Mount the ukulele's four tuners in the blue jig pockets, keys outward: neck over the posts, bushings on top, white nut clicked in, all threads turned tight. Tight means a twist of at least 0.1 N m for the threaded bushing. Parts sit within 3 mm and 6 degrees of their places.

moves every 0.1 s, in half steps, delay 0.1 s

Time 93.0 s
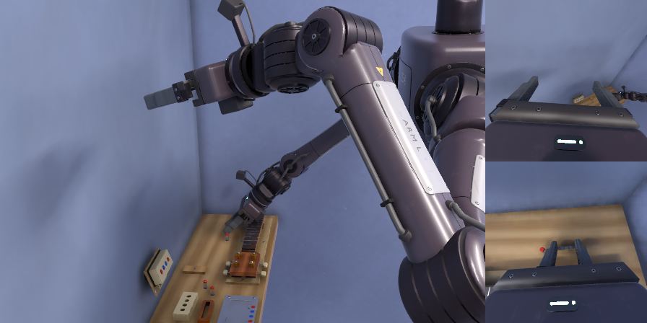C518 R481683639430571507510500600035e585586612 L475545458429529564565495576110e551575367

R504452486502490499500
R510460468505472496500
R515476449505456493500
R516488438507446492500
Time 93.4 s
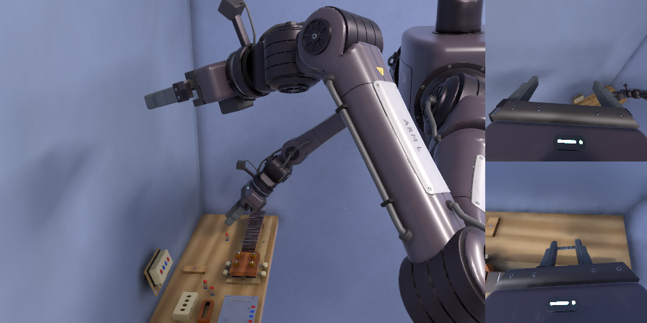C518 R482676633432573496490497599035e587578616 L475545458429529564565495576110e551575367

R520492432507440489500
R524494431507438489500
R524492431507438489500
R524492431507438489500
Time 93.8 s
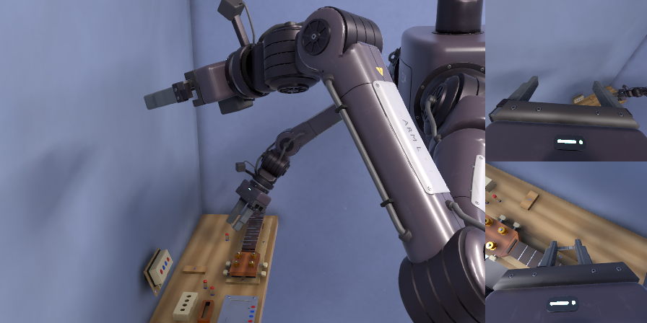C518 R487675618445579471447494585035e584575617 L475545458429529564565495576110e551575367

R525492433507438489500
R527494435508438491500
R527494435508436491500
R527494435507438489500
